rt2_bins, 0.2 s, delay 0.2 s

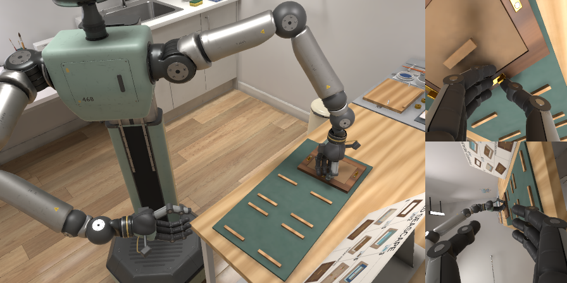R 436 236 139, -17 98 -10, 0 -11 -99, 49, tips 0 -34 145, 23 33 147, 0 33 147, -23 33 147. L 194 730 40, 9 -8 -99, 99 8 8, 10, tips 0 16 146, 23 -9 145, 0 -12 146, -23 -13 147. Base. Camera 1032 339 904, -78 -1 -63, 3 100 -6

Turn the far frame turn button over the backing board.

0 128 128 128 128 128 128 154 128 128 128 128 128 128 128 128 128 128 128 128 126 129 128 128 128 171 235 128 128 128 128 126 129 128 128 128 128 128 128 128 128 128
